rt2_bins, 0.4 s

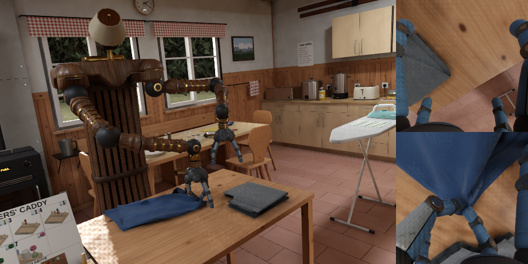R 590 179 843, 0 0 -100, 0 100 0, 0, tips 0 -6 176, 126 0 173, 0 13 176, -115 0 177. L 480 470 979, 0 0 -100, -98 -18 0, 195, tips 0 110 179, 110 0 179, 0 -110 178, -110 0 178. Base. Camera 1796 -564 1481, -82 53 -20, 56 82 -10

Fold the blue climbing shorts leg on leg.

0 131 128 126 128 129 128 255 128 128 128 128 128 128 128 128 128 128 128 128 128 128 128 128 128 128 0 128 128 128 128 128 128 128 128 128 128 128 128 128 128 128
